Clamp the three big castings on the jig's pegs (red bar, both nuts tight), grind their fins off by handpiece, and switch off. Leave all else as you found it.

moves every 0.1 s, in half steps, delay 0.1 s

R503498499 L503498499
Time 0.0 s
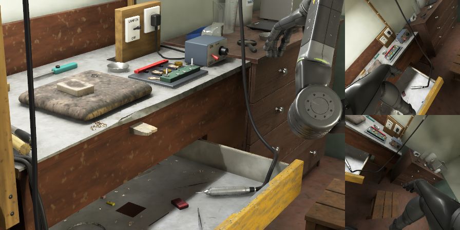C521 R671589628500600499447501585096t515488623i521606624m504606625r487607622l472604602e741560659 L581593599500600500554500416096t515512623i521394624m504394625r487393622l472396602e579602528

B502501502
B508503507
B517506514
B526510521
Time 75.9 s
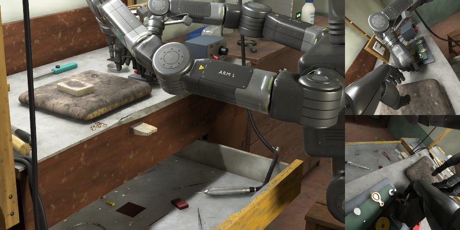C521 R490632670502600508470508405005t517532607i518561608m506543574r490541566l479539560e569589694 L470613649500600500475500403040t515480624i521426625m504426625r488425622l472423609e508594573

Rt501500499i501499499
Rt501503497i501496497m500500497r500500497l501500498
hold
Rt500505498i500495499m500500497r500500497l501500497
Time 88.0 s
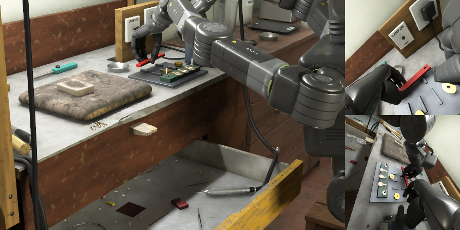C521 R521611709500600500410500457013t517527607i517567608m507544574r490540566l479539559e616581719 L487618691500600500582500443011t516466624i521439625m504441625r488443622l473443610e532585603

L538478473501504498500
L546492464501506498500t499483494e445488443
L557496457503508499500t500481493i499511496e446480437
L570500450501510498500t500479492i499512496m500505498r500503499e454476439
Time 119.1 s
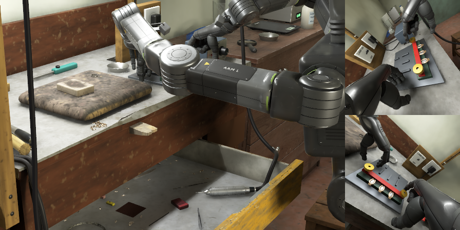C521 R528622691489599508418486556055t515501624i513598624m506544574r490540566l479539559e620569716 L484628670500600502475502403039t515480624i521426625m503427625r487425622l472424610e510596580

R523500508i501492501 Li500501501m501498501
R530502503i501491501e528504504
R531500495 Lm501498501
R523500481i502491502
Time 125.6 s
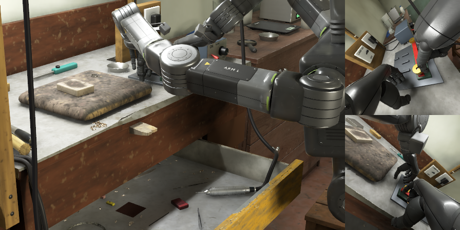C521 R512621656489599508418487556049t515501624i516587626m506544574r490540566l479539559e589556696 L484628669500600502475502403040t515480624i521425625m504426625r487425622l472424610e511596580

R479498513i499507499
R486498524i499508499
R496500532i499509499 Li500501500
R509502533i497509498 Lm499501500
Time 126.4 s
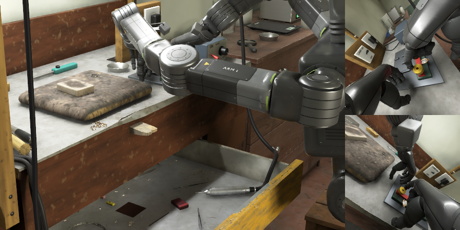C521 R511622663489599507418487556056t515501624i514600623m506544574r490540566l479539559e592559700 L484628670501600502475502403039t515480624i521426625m504426625r487425622l472424610e511596580

R519498479i500493502
R510496471i501493502 Lm500499501
R498496467i502494502 Lm501498501
R487496467i503495501
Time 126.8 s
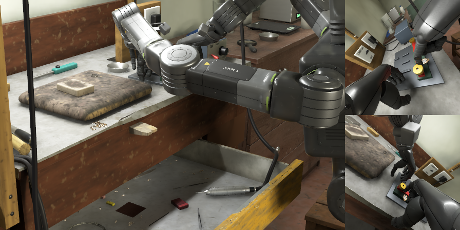C521 R515621660489599508419486557052t515501624i512592625m506544574r490540566l479539559e592557698 L484628670500600502475502403039t515480624i521426625m504427625r487425622l472424610e510596580

R475496474i504498500 Li500500501
R470496488i504502500
R473496503i502503500
R478498515i501506500 Lm500499500
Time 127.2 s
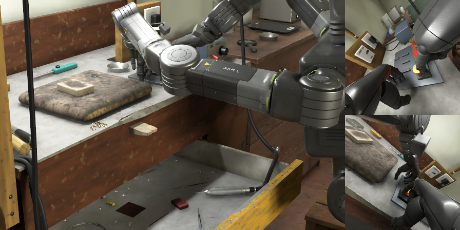C521 R511621656489599508418487556049t515501624i516586626m506544574r490540566l479539559e589557696 L484628669500600502475502403040t515480624i521425626m504425626r487425622l472424610e511596580

R484500523i500509499 Li500501500
R497500530i499509499
R510502531i498509498e521502516 Li499502499m499501500
R521502528i498507499
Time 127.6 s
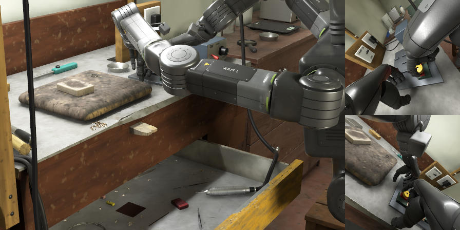C521 R508621660489599507418487555053t515501624i519593626m506544574r490540566l479539559e588558697 L484628669501600502475502403041t515480624i521424626m504424625r487425622l472424610e511596580

R529500519i496501499
R531498506i497496501
R528500491i496492501
R522498478i498490502
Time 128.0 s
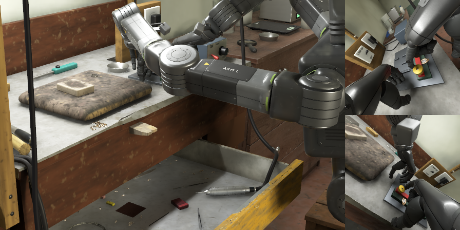C521 R513622663489599508418486556057t515501624i515602623m506544574r490540566l479539559e593558700 L485628670500600502475502403039t515480624i521426625m504427625r487425622l472424610e510597580

R512498470i500489502
R499496465i502489502 Li500500501
R487496467i503492501 Lm501498501
R475498472i504496501
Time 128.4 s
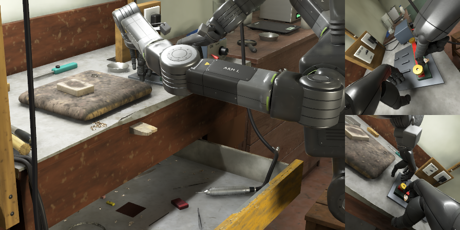C521 R515621659489599508419486557050t515501624i512589625m506544574r490540566l479539559e592557699 L485628670500600502475502403039t515480624i520427625m504427625r487425622l472424610e510597580

R472498489i502502500e481498485 Li501500501
R476498502i501504500
R480496514i500507499 Li500501500
R486500524i499508499
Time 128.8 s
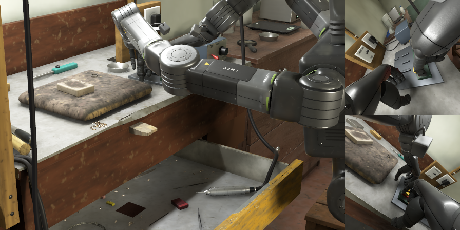C521 R509621656489599508418487556049t515501624i516587626m506544574r490540566l479539559e588557695 L484628669500600502475502403040t515480624i521425626m505425626r487425622l472424610e511596580

R497500530i499509499
R509502533i498509499 Li500502500m499500500
R523502529i497506499 Lm499501500
R530502520i497500500
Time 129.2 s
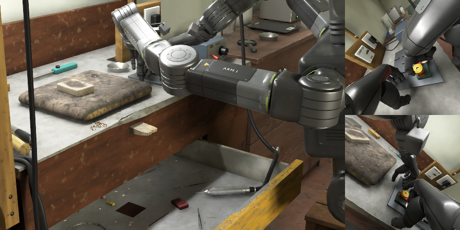C521 R508621661489599507418487555056t515501624i517599625m506544574r490540566l479539559e589558698 L484628669501600502475502403040t515480624i521425626m504425625r487425622l472424610e511596580

R532500504i496495500 Li500502500
R529500489i497492501
R521498480i499492501
R511498469i501492502e492488486 Li499501500
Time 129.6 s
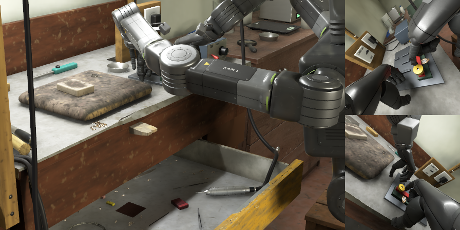C521 R514622663489599508418486556055t515501624i512598624m506544574r490540566l479539559e593559700 L484628670500600502475502403039t515480624i521426625m504426625r487425622l472424610e510596580

R498496467i502495501e484486479
R486496469i503496501
R475496474 Li500500499
R470496488i504502500 Li501500500m501499500
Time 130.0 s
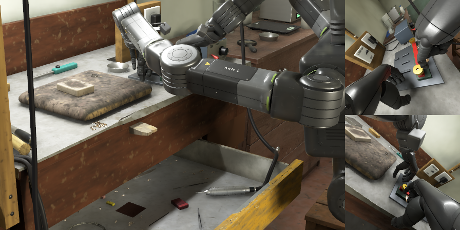C521 R513621657489599508418486556050t515501624i514587626m506544574r490540566l479539559e589556696 L485628670500600502475502403039t515480624i521426625m504426625r487425622l472424610e511596580

R474498501i502504500
R478498515i502506500
R486500524i500509499 Lm500500501
R497500530i499509499
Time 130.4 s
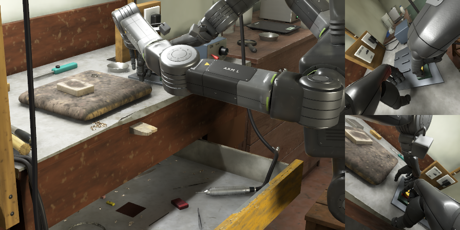C521 R508621657489599507418487556050t515501624i518587626m506544574r490540566l479539559e588557695 L484628669500600502475502403040t515480624i521425625m504425625r487425622l472424610e511596580

R505500528i499509499
Ri498506499 Lm500501501
R505500507 Li499502501
Ri497497500 Lm499500501
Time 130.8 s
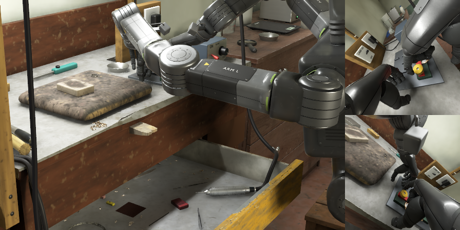C521 R508621662489599507418487556056t515501624i518599625m506544574r490540566l479539559e590559698 L484628670500600502475502403039t515480624i521426625m504426625r487425622l472424610e510596579

Ri497495500
R503500499i497494500
R511500504i498494501
R523500508i499493501
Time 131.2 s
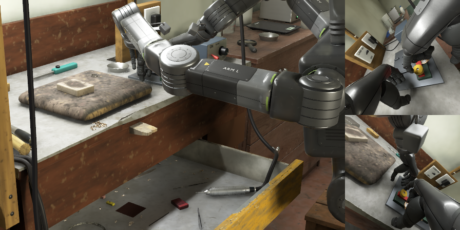C521 R509622662489599508418486556055t515501624i514598624m506544574r490540566l479539559e590559698 L485628670500600502475502403039t515480624i521426626m504426626r487425622l472424610e510596580

R529500505i500492502 Li500500499
R530500496i500490502e516492504 Lm500499500
R523500483i501489502
R516498472 Li500499500
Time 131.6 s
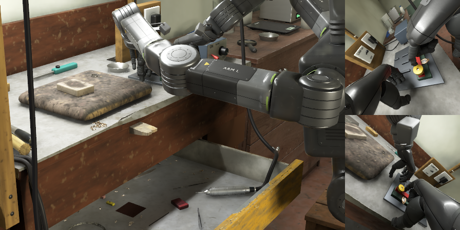C521 R514622663489599508418486556053t515501624i513594625m506544574r490540566l479539559e593558700 L485628670500600502475502403039t515480624i521427625m504427625r487425622l472424610e510596580

R503496467i502495500
R492494470i502500500
R482496476i501504500
R477496484i500506500 Li500500501
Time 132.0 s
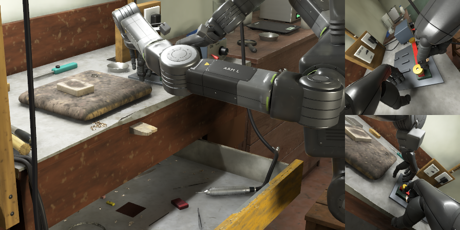C521 R514621658489599508418486556050t515501624i515587626m506544574r490540566l479539559e591557698 L484628669500600502475502403040t515480624i521426625m504425625r487425622l472424610e510596580

R472498496
R474498508i500507499
R481498521i500509498
R490500529i499510498 Li501500500
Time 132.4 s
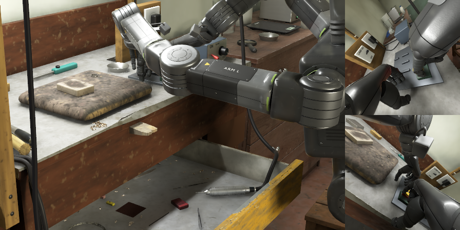C521 R509621657489599507418487556050t515501624i516588626m506544574r490540566l479539559e588557695 L484628669500600502475502403040t515480624i521425626m504425625r487425622l472424610e510596580

R504500532i498509498
R516502532i497507499e522502517 Li500501500
R526502524e524496514 Lm500501500
R531500511i497496501
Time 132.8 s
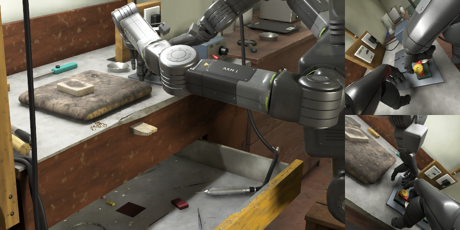C521 R509622662489599507418487555057t515501624i516601624m506544574r490540566l479539559e590559698 L484628669500600502475502403040t515480624i521425625m504426625r487425622l472424610e510596579

R530498496i498494501
R525498484i499492501
R515498474i501492501
R503498470
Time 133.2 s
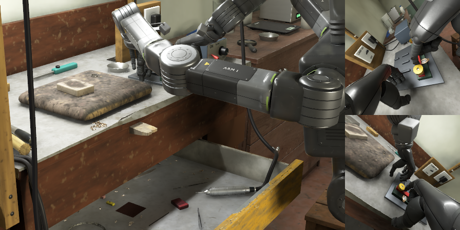C521 R515622662489599507418486556054t515501624i512596624m506544574r490540566l479539559e594558700 L484628670500600502475502403039t515480624i521426625m504426625r487425622l472424610e510596580

R490496469i503496501 Lm500499501
R479496472i503498501
R471496481i504501501
R471496495i502503500
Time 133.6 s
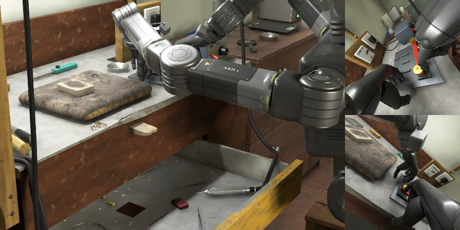C521 R513621657489599508418486556050t515501624i515588626m506544574r490540566l479539559e590557697 L484628669500600502475502403039t515480624i521426625m504426625r487425622l472424610e510596580

R476498509i501505500
R480498519i500508499
R491500527i499509499
R503500532i498509499e517502514
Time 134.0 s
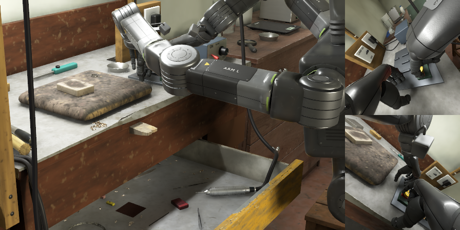C521 R508621658489599507418487555051t515501624i518590626m506544574r490540566l479539559e588558697 L484628669500600502475502403040t515480624i521425625m504425625r487425622l472424610e511596580

R514502531i498508499e523498516
R526500524e525500517
R531500511i497498500e522500515
R531500499i497493501 Lm500499500
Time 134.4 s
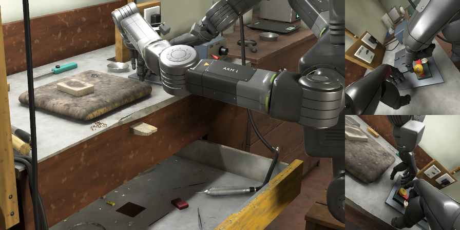C521 R511622663489599507418486556057t515501624i517603624m506544574r490540566l479539559e591558699 L484628669500600502475502403039t515480624i521426625m504426625r487425622l472424610e510596579

R525498484i498490501
R518498473i499489502
R504496468i501491501
R492496466i502493501
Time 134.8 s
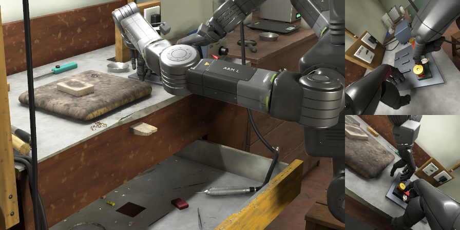C521 R515622661489599508419486556053t515501624i512594625m506544574r490540566l479539559e593558700 L484628670500600502475502403039t515480624i521426625m504426625r487425622l472424610e510596580

R480496470i503496501
R472498477i504500501 Li500499501
R472498493i502503500 Li500499501
R474498506i502506500
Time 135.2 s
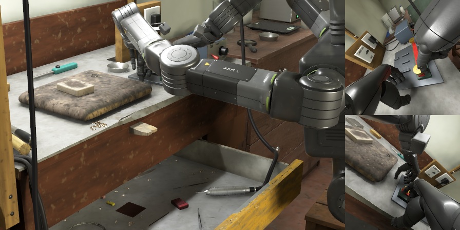C521 R511621656489599508418487556050t515501624i515587626m506544574r490540566l479539559e589557696 L484628669500600502475502403040t515480624i521425626m504425625r487425622l472424610e510596580

R474498513i500506499 Lm500501500
R475500516i499507499e493502496
R483500509
hold
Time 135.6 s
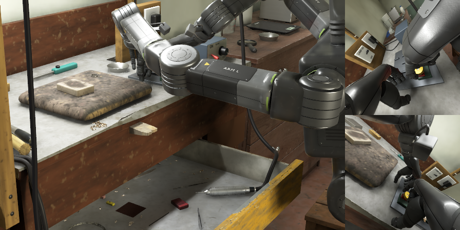C521 R506621659489599508418487556053t515501624i515594625m506544574r490540566l479539559e587558695 L484628669501600502475502403040t515480624i521426626m504426625r487425622l472424610e510596580

Ri500499500
hold
Li500500499
hold
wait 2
